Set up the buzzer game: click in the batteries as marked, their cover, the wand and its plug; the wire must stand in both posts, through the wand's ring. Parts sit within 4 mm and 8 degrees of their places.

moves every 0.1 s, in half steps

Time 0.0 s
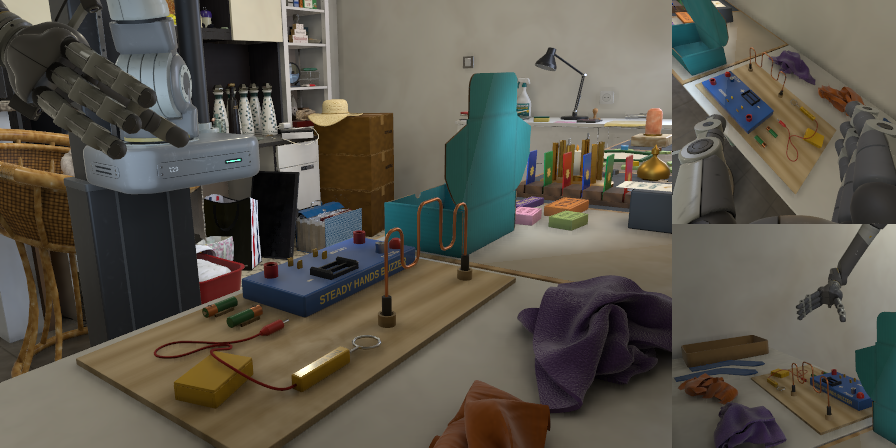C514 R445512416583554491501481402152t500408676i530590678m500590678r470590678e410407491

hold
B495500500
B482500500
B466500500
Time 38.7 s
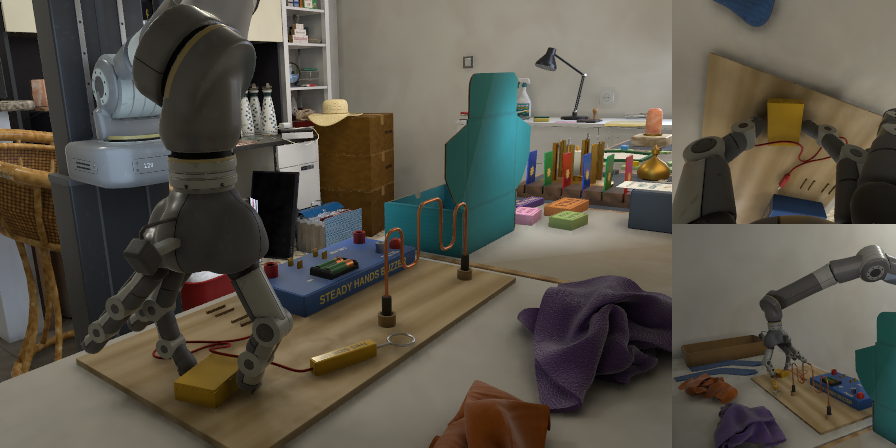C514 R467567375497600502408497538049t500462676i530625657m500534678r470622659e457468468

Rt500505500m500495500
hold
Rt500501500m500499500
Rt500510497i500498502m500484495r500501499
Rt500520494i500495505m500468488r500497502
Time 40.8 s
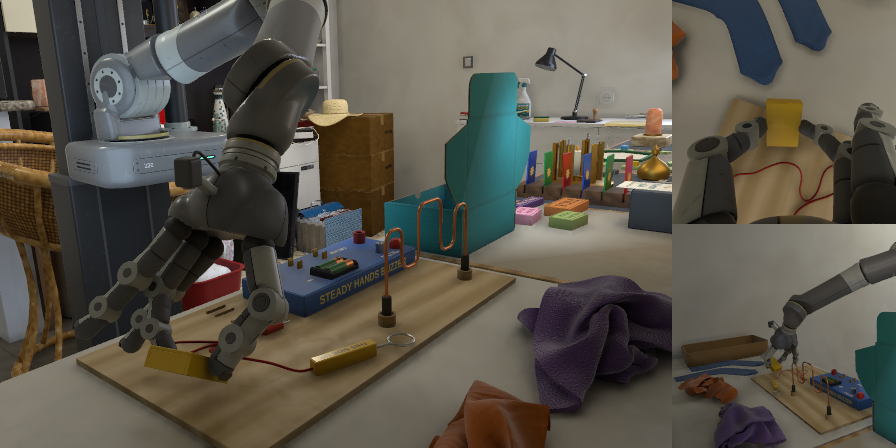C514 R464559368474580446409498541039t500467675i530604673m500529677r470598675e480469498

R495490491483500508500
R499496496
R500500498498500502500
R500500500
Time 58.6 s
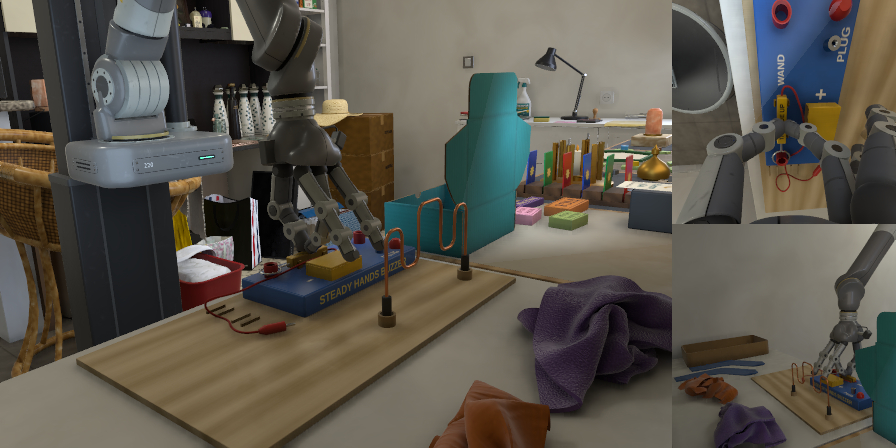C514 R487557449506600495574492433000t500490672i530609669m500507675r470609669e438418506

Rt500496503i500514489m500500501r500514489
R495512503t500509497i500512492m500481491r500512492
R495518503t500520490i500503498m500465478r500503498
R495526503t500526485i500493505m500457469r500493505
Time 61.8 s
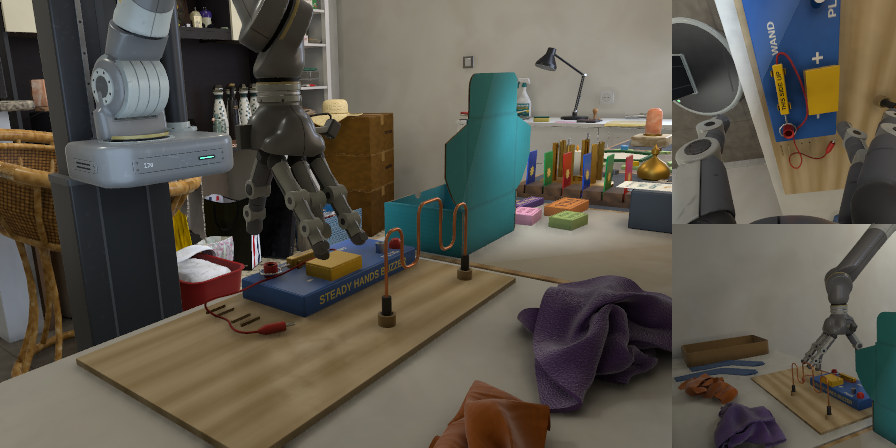C514 R479552442499600499557500418143t500415677i530624657m500582678r470625657e438418504

R471500478493574507500t500509499m500489500
R469500475495578509500t500508499m500488500
R470500473497578510500t500508500m500488500
R470502473496580512500t500507500m500488500
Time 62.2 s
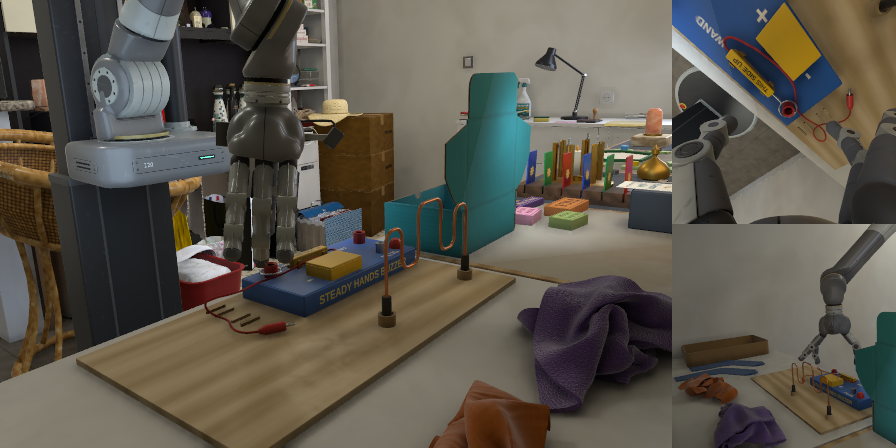C514 R472552436491600499500499400120t500425676i530624657m500568678r470625657e444421507

R470502473498580512500t500507500m500488500
R474504470501578510500t500507500m500488500
R477506466503578510500t500508500m500488500
R481508463503578510500t500508500m500488500
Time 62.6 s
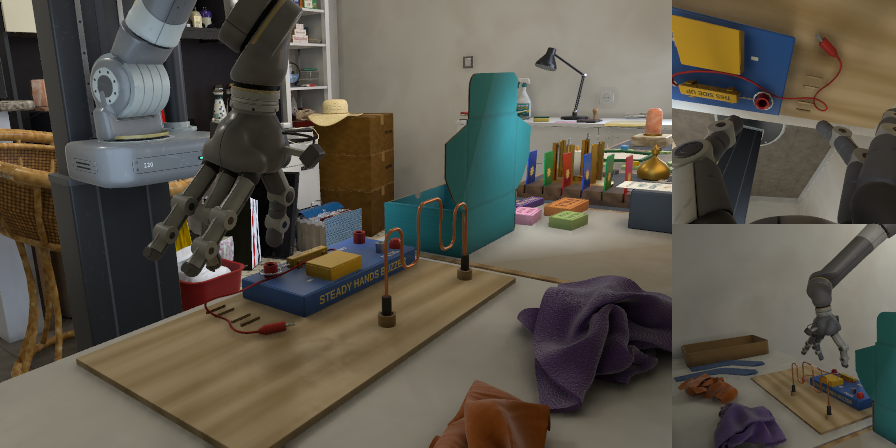C514 R466553429484598508442497419098t500432676i530624657m500554678r470625657e452428503

R488510460505580509500t500509500m500488496
R496514459507580507500t500509500m500488491
R502516460507578507500t500510500m500487484
R509518463507578505500t500510500m500488486
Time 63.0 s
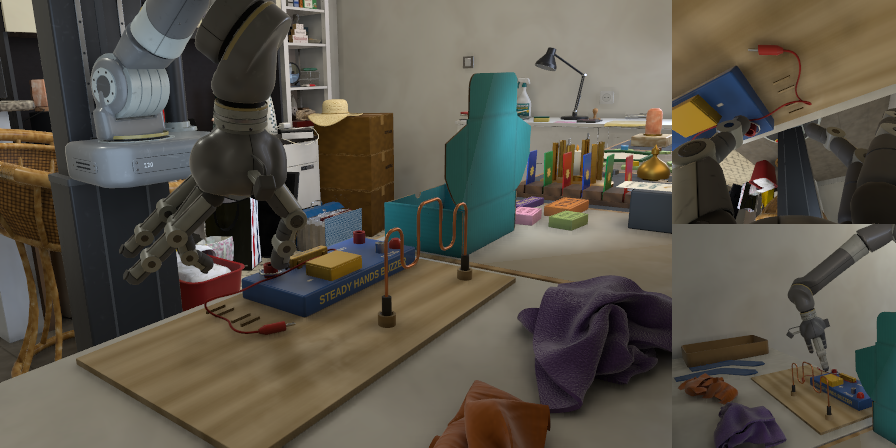C514 R466556421487597522406495467071t500442676i530624657m500537666r470625657e458440492

R513518466510578503500t500510500m500490491
R515518466510578501500t500509497m500490496
R517518468510580501500t500511490m500494499
R518518470508580499500t500512486m500495500
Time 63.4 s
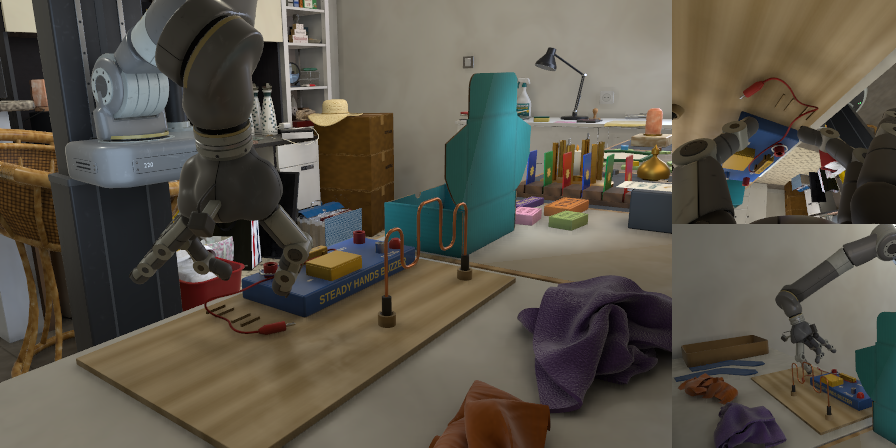C514 R469559415500595533402493520051t500453674i530624657m500527660r470625657e460452481

R518518470508578497500t500511484m500495500
R514514474509570495500t500511489m500495500
R514514476505558495500t500509494
R518512474503538496500t500507499
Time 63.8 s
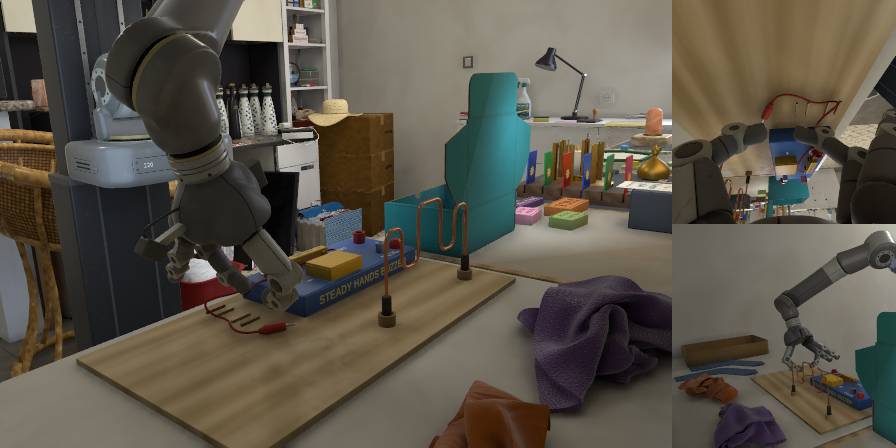C514 R474563408521592533429492570030t500468657i530624657m500522660r470625657e459458476

R520512475503520496500t500506501
R513510482500508498500t500507501
R503506494t500503500m500497499r500499501
Rt500507497i500497503m500489495r500495504
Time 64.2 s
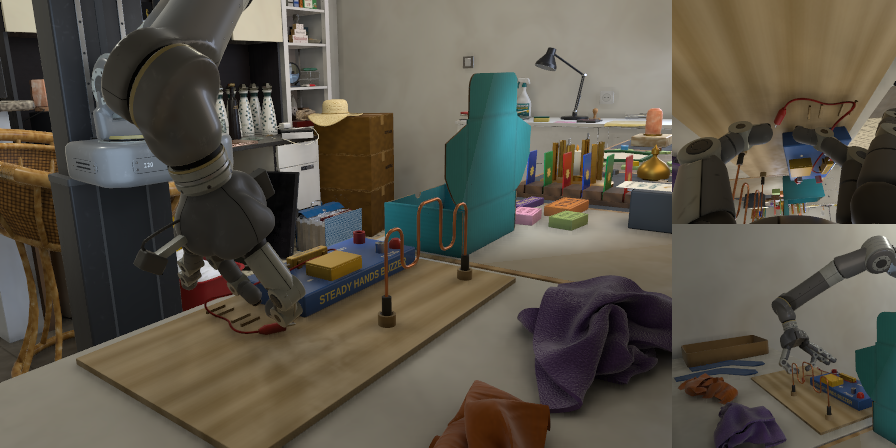C514 R476565405524592532433492574023t500474658i530624657m500520660r470624657e459461473

Rt500500499i500500499m500499499r500499500
Rt500505498i500498502m500494497r500497503
R500500500t500501501i500502498m500506503r500503497
R500502500t500501501
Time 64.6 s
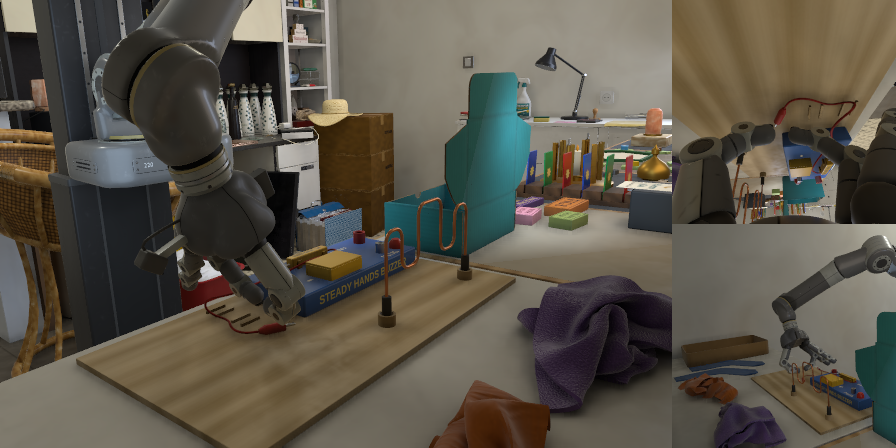C514 R476565405524592532433492574015t500477657i530624658m500516657r470623658e459461473

R502514500
R502524500i500503497r500505496
R502526500r500505496
R500524500
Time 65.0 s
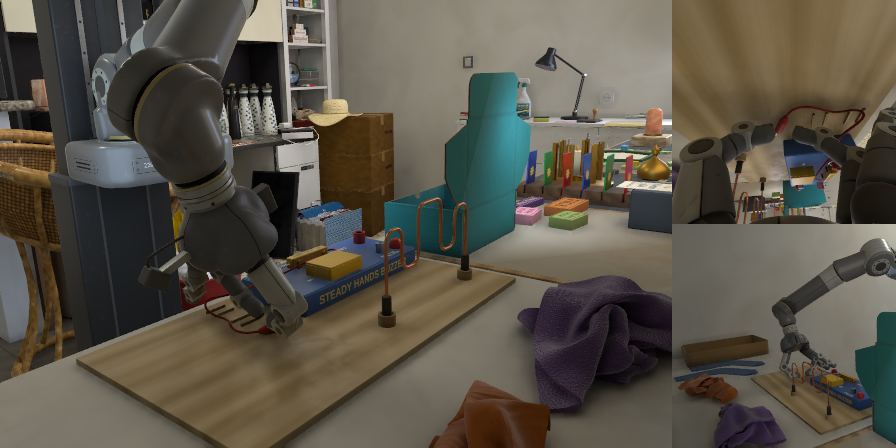C514 R477569405524592532433492574021t500477658i530622659m500521660r470623658e459464472

R500518500
R500512500
hold
hold
hold
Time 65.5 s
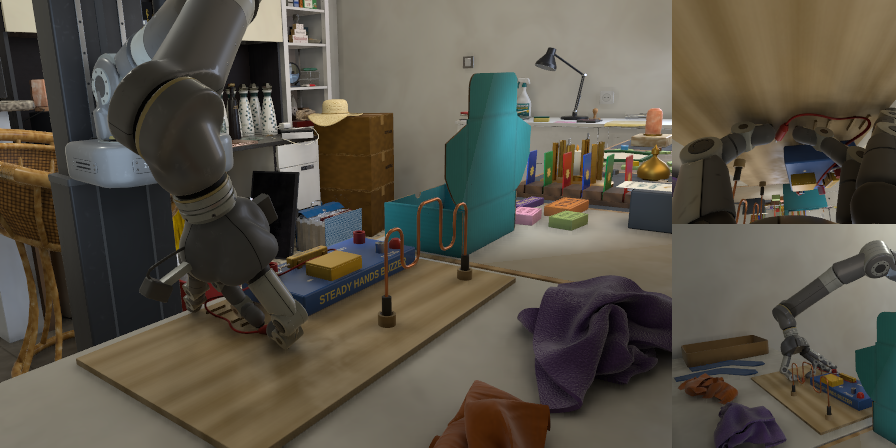C514 R477572405524592532433492574021t500477658i530622659m500521660r470625657e459465472

Rt500505500i500502498m500495500
hold
Rm500495500
Rt500504500i500503497m500495500
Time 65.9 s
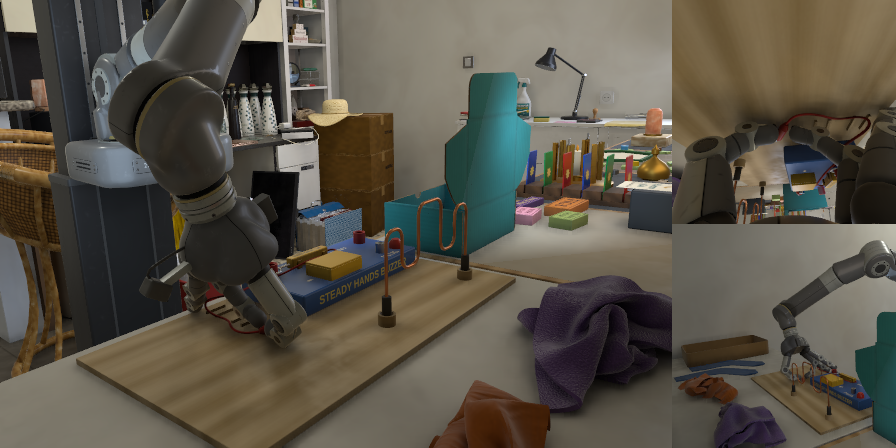C514 R477572405524592532433492574011t500481658i530621660m500516660r470625657e460465472

Rm500495500
Rt500503500m500495500
Rt500499500m500499500
Rt500503497i500502498m500494496r500498502
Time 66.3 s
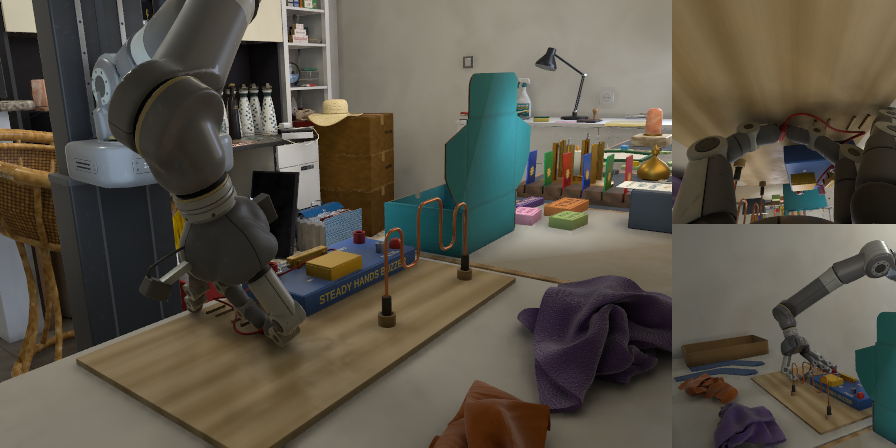C514 R476572405524592532433492574007t500482658i530621660m500513660r470625657e459465472

Rt500507495i500498501m500487492r500495505
Rt500509494i500495504m500486491r500492507
Ri500494505m500486492r500492507
Rt500511494i500494505m500484491r500492506
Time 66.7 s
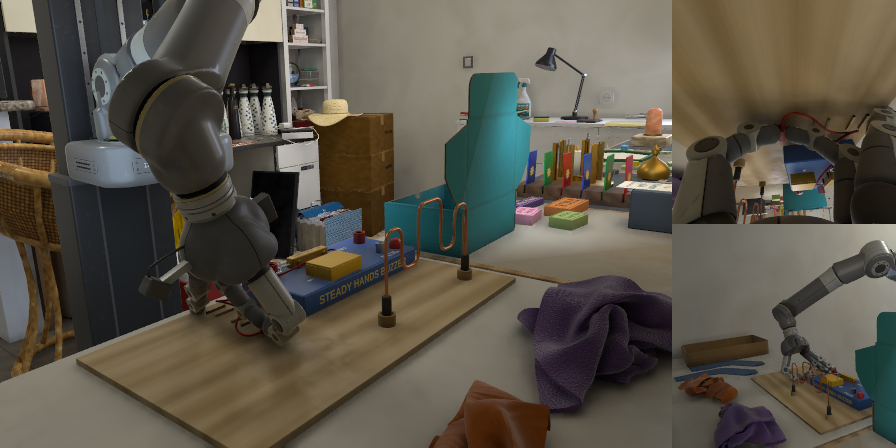C514 R476571405524592532433492574005t500483657i530616664m500511659r470617664e459465472

R502502500i500494504m500483491r500492506
Rt500512494i500493505m500483490r500493505
Rm500482489r500493505
R502496500t500512493i500492506m500482489r500496503
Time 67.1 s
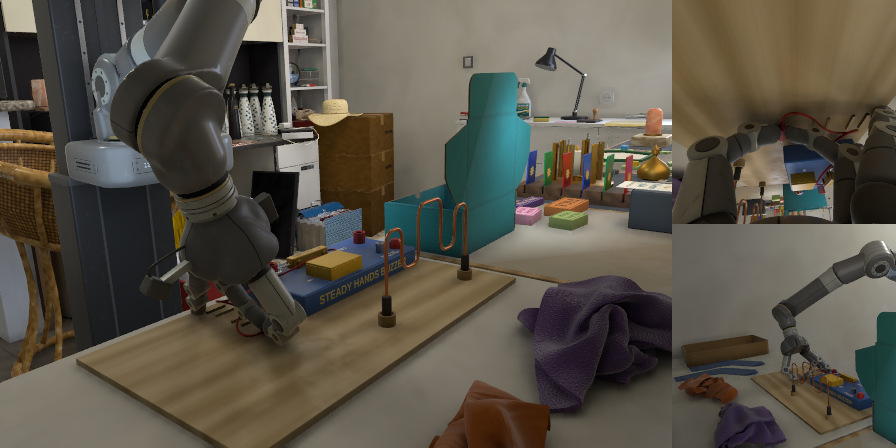C514 R476571405523592532433491574004t500483658i530615665m500511660r470608670e460465472

R500488500
R502476500498486498500
R504466501498460498500e495498495
R504458501498438500500
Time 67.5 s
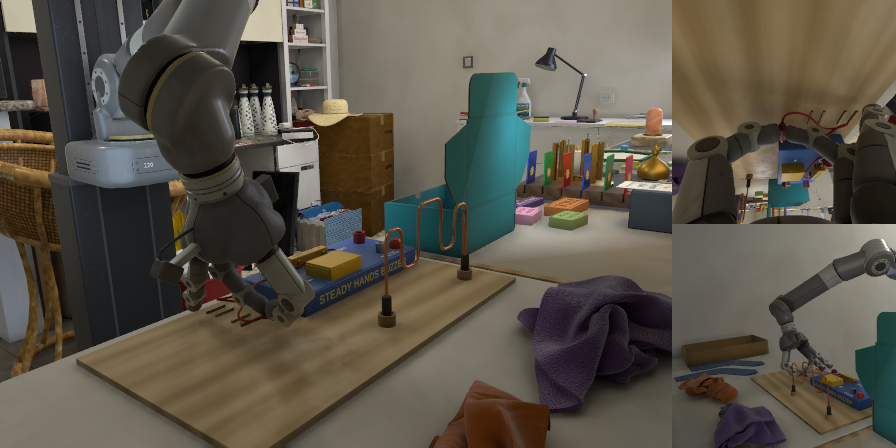C514 R477565405517592535419493558004t500483658i530608670m500511660r470607671e459464472

R504454501498426502500
R506448503496420501500
R505446507494420501500
R510448518492420501500
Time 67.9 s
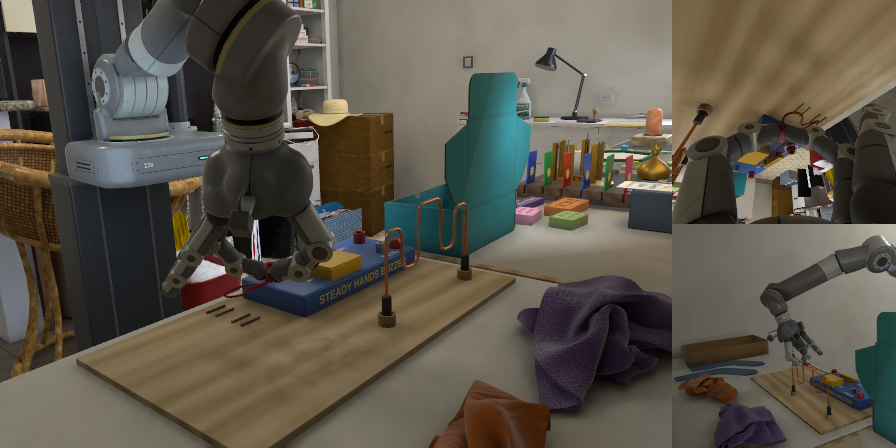C514 R477554406495594535400493502004t500483658i530608671m500511660r470607671e458461473

R516454531490422501500
R520464541486422498500
R521478552484422496500
R522488558483424491500
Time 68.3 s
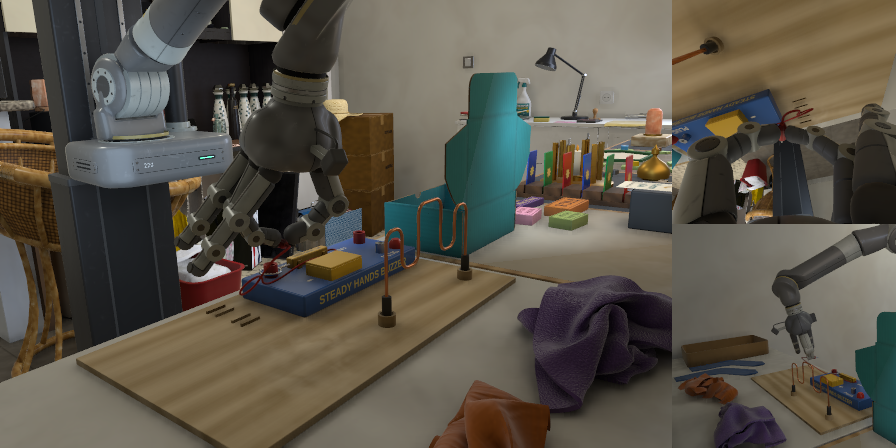C514 R481548414482596519413493452004t500483658i530608671m500511660r470607671e461447488

R526496560482426485500
R527498563481426479500
R527500563482428473500
R528500561485430467500
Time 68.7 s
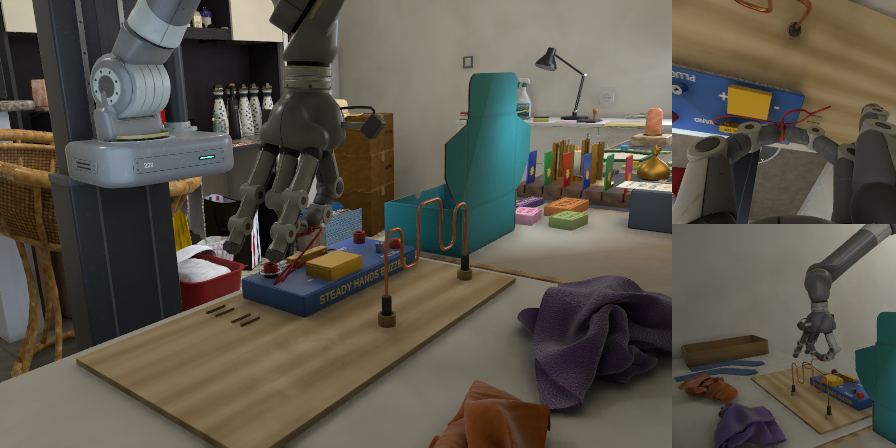C514 R487548427493600497452494413004t500483658i530608671m500511660r470607671e454428505

R528500559487434462500
R525500552492442458500
R522500544498454461500
R521500535500462462500
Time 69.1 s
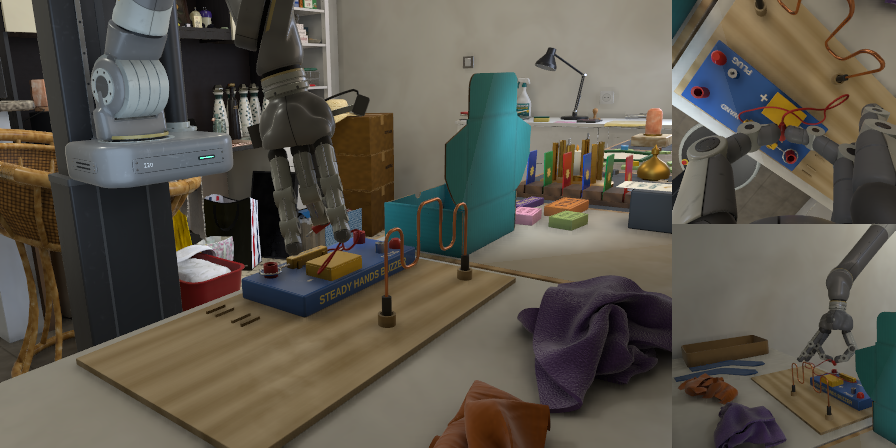C514 R494548440528596494497495400004t500483658i530607671m500511660r470607671e436417506

R520502531503466462500
R516502529507472463500
R516502527509474463500
R518502527509474463500
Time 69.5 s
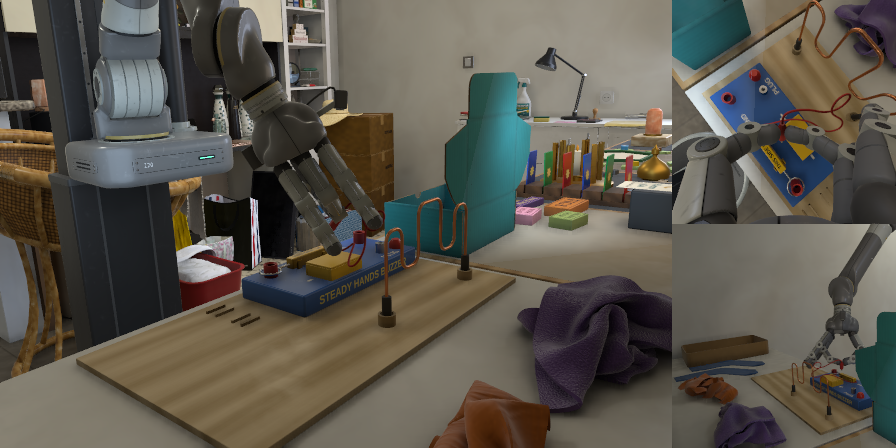C514 R498548447549587505517496402004t500483658i530607671m500511660r470607671e424416498

R522504527514476458500
R526506530519478452500e472540417
R528506528522478449500
R532508527524482447500
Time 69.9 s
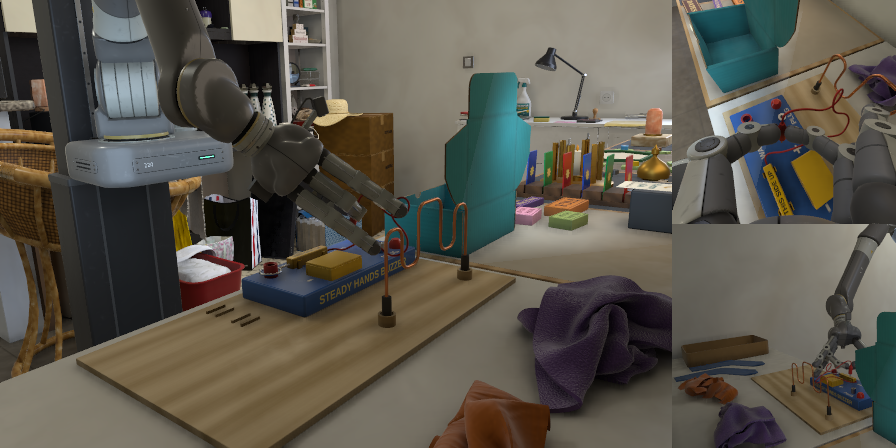C514 R505549456574561527536498407004t500483658i530607671m500511660r470607671e418423482

R536512519524488449500
R539512510520494462500
R538510503513498480500
R524506501505502491500
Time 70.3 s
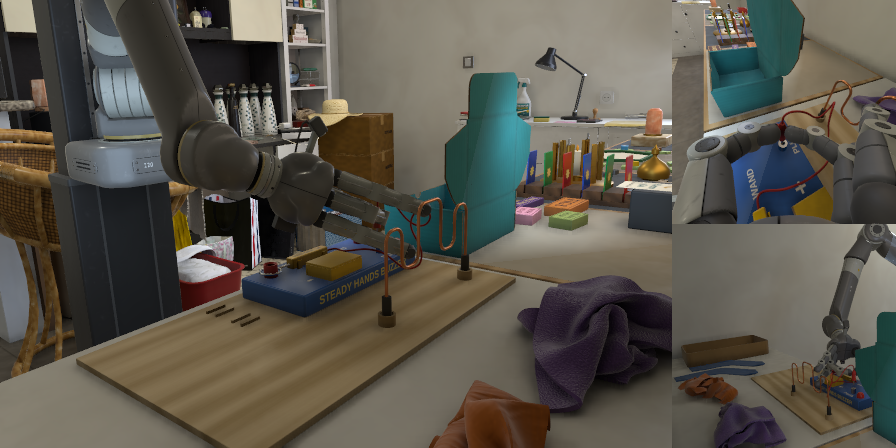C514 R513551459584540537541500409004t500483658i530607671m500511660r470607671e416438465

R508506499
R500502498
hold
hold
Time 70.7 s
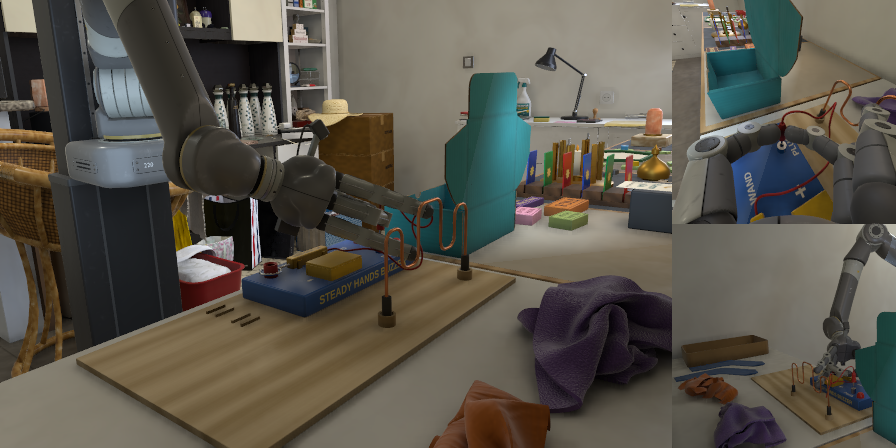C514 R514551459585539536540499408004t500483658i530607671m500511660r470607671e416439464

hold
R498502498504500501500
R498506498506500499500
R500508498
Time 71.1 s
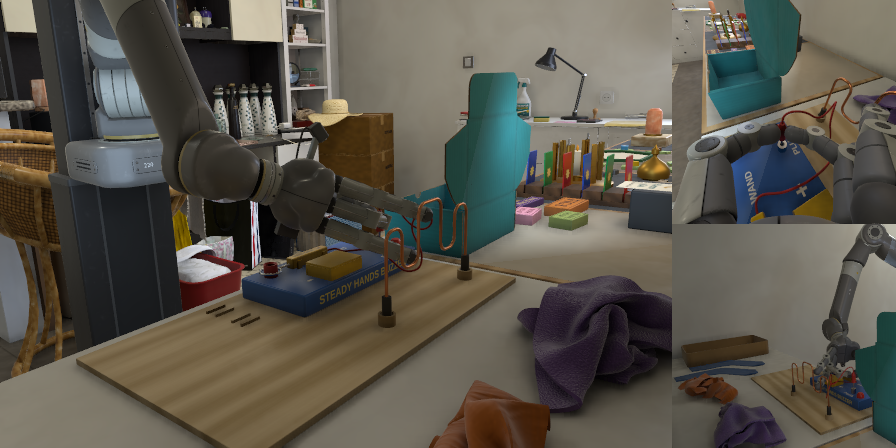C514 R513552458585538537540502408004t500483658i530607671m500511660r470607671e416440463

R500508498
R500508500
R500510500
R500510500
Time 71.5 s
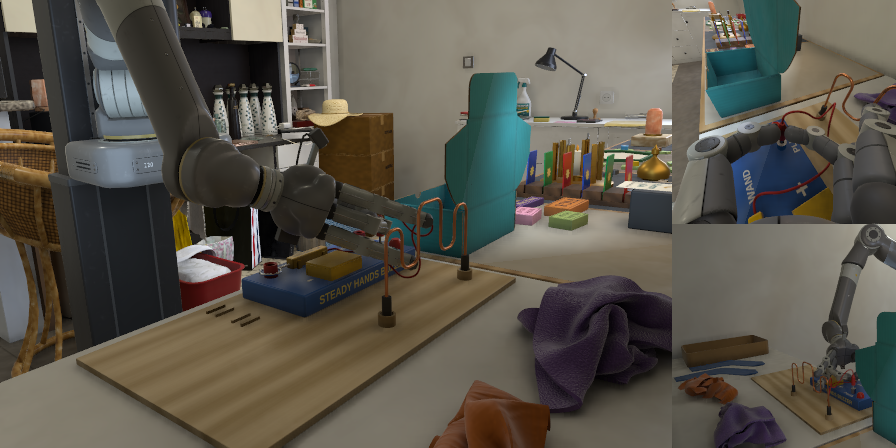C514 R514554458585537537540502408004t500483658i530607671m500511660r470607671e416442462

R500510500
R500508500m500483490r500501499
hold
R500504500
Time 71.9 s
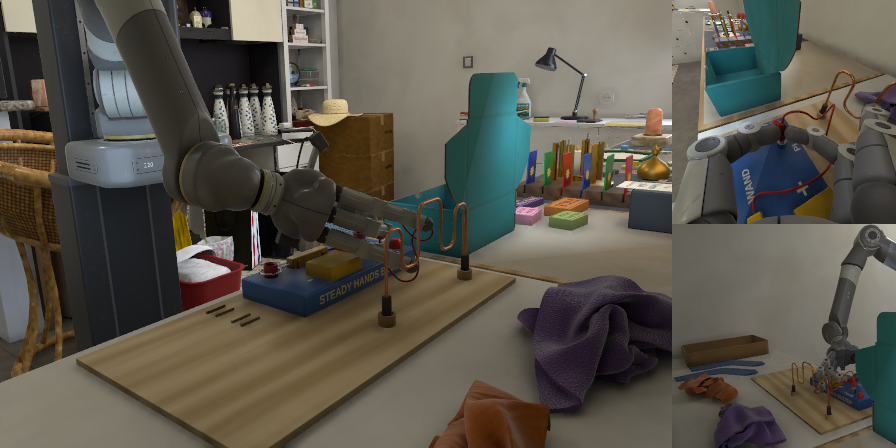C514 R514555458585537537539502408004t500484658i530607671m500511660r470605672e416443461

hold
hold
R500500500t500506496m500491495r500502499
R500500500498498502500t500500501m500499500r500501500
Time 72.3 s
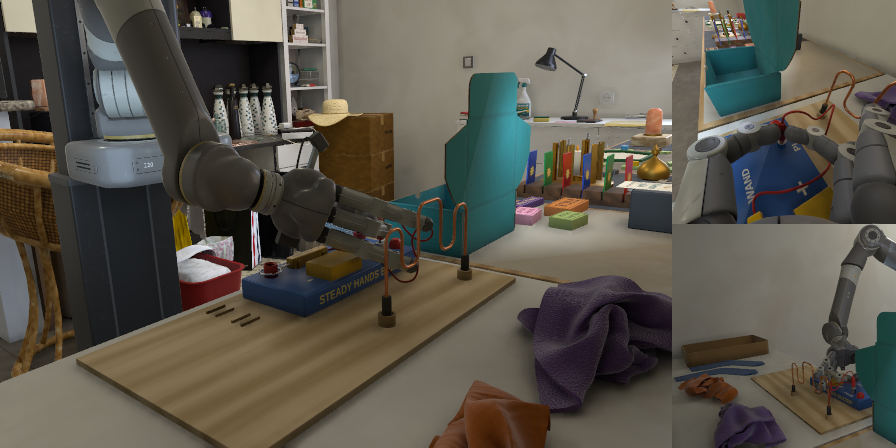C514 R514555458585538537540502408004t500483658i530607671m500511660r470604673e416443461

R504502503495498509500t500498500m500501500
R509506505493500519500t500497500m500503500
R511506506491500523500t500495500m500505500r500499500
R509506505489500521500t500496500i500501499m500505500r500500501
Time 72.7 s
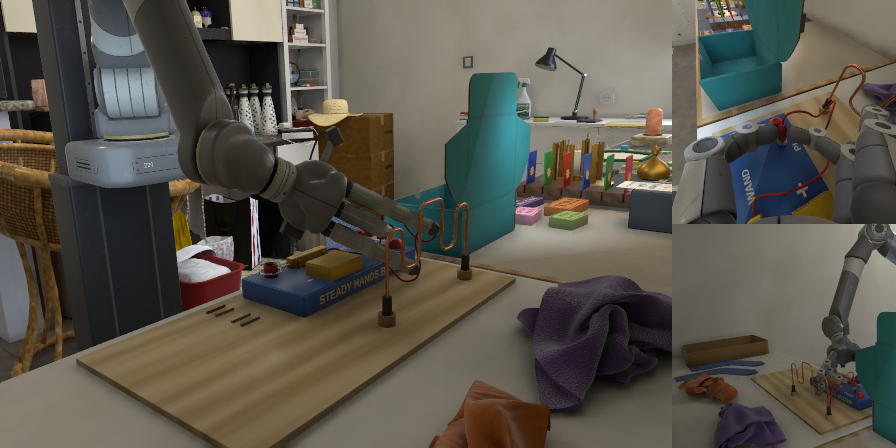C514 R515557459579551535540502408011t500480658i530608671m500514660r470603673e421438466

R506504503494500513500t500497500i500502499m500505500r500503498
Rt500500499i500507495m500502500r500510494
Rt500501500i500511492m500501500r500515490
Ri500508494
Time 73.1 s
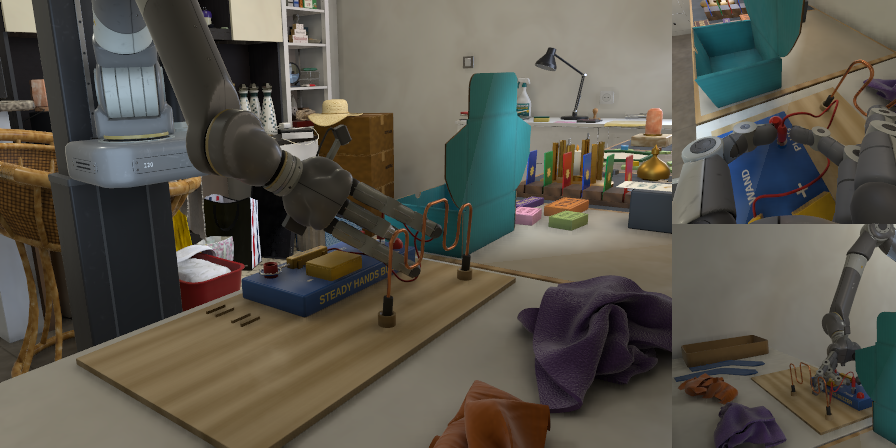C514 R516557459577554534540502408015t500479658i530614666m500517660r470614666e423436469

Rt500501500i500508494
Rt500505500i500509492m500496500r500510491
Rt500505500i500508493m500495500r500509492
Rt500505500m500495500
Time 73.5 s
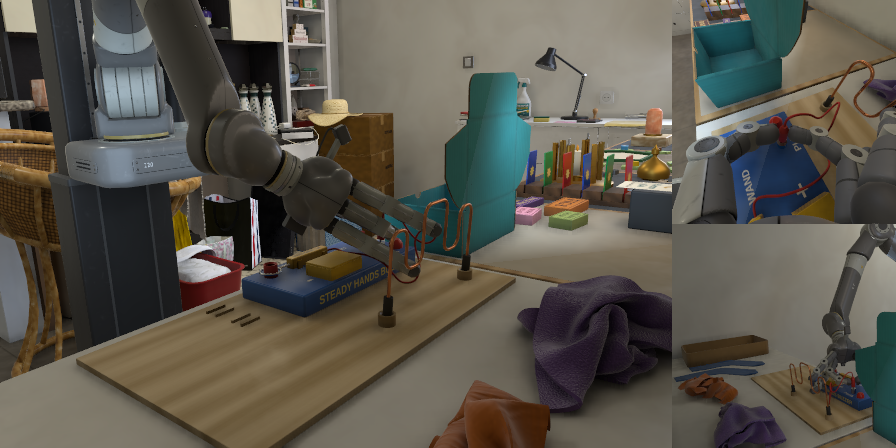C514 R516557459577554534540502408009t500483658i530623658m500515660r470620661e423436469

Rt500500499m500499499
Rt500507495i500497502m500487492r500502498
Rt500515490i500493506m500475483r500498501
Rt500520486i500493506m500468476r500495504
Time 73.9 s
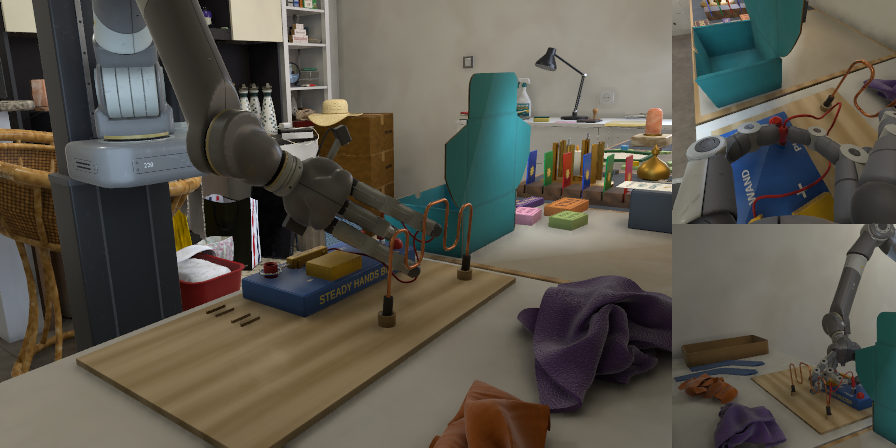C514 R516557459577554534540502408005t500484657i530620661m500512659r470617664e423436469

Ri500492506m500470478r500494505
Rt500521487i500492506m500469478r500495503
Ri500492506r500496503
Ri500492505r500497502
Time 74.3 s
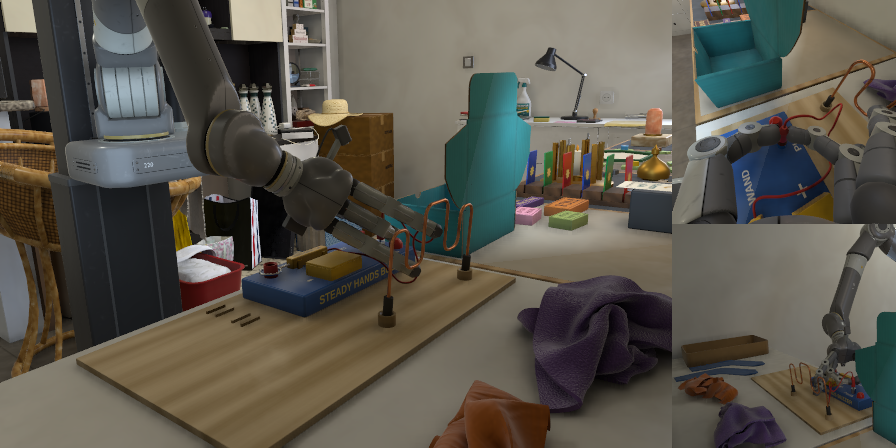C514 R516557459577554535540502408004t500485657i530611668m500512659r470610669e423436469

Rt500520487i500492505r500494504
R500502500i500492505r500497502
R500504500i500492505r500498501
R498510500r500499501
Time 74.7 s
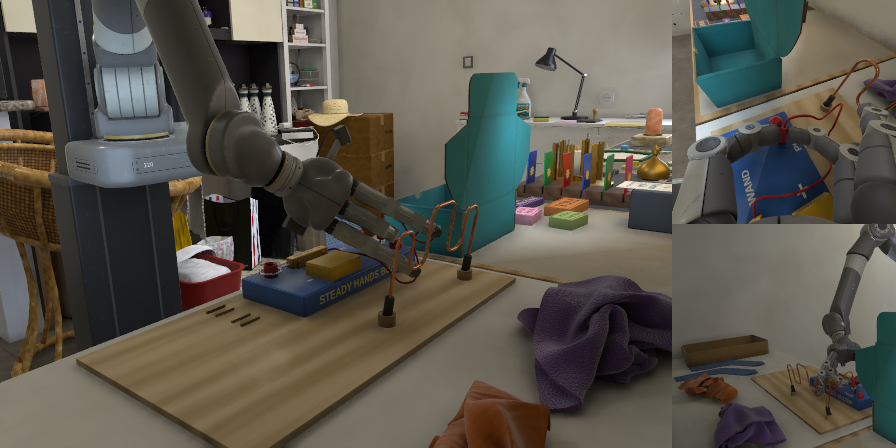C514 R516557459577554534540502408004t500485657i530601674m500512659r470606671e423436469

R498518500
R500524500
R500526500r500501499
R498526500
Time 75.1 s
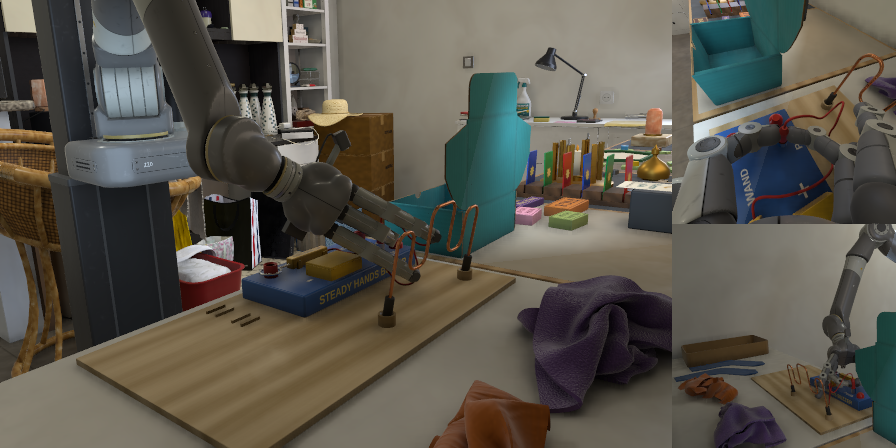C514 R516559459577554534540502408004t500485656i530599675m500512658r470606672e423437468

hold
R500518500i500500499r500498501
Rr500496502
R500516500t500515491m500475484r500497502
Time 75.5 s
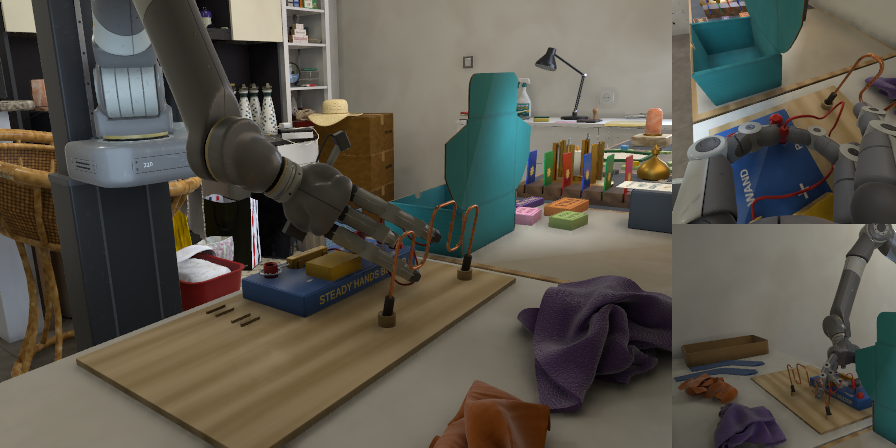C514 R516559459577554534540501408004t500485656i530598675m500512658r470605672e423438468

R500508500t500505498i500501500m500490496r500501500
R500500500t500499500m500499500r500503498
R500500500500500500500t500498500i500500501m500501500
R500500500t500498499m500502499r500502498
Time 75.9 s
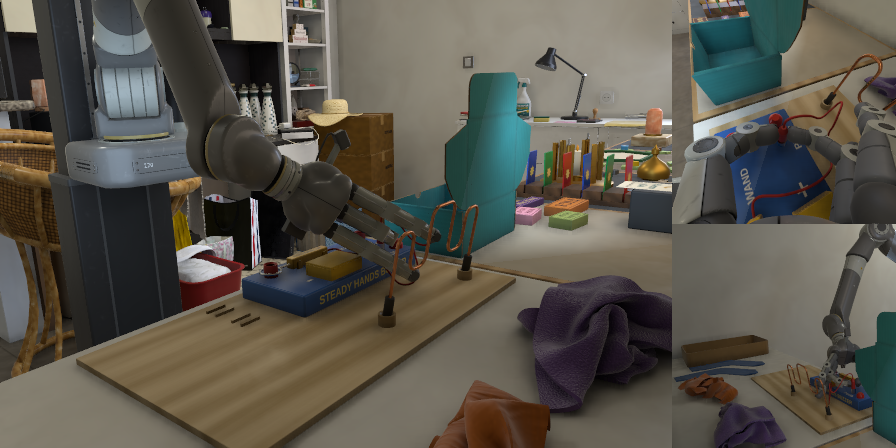C514 R515559459577554534540501408008t500482657i530600675m500514659r470603674e423437468

R494496499t500497500m500503500r500505497
R488492496t500492501i500512493m500509500r500509494
R477484489i500517488m500509501r500517488
R470476484498500500500t500496501i500515490m500506501r500512491
